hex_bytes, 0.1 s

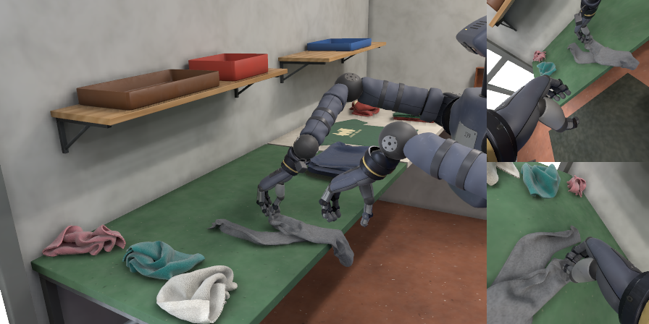R 55 591 1271, 0 100 0, -100 0 7, 0, tips 16 47 121, 19 62 126, 3 55 125, -13 51 122, -28 54 110. L 211 454 927, 0 100 0, 77 0 -64, 52, tips 15 -13 124, 21 -80 125, 4 -80 125, -13 -81 122, -27 -83 109. Base. Camera 647, -2 32 95, 100 5 0

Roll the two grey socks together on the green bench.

800800800800800800FFF80080080080080080080080080080080080080080080080080080080080080075B800800800800800800800800800800800800800800800800800800
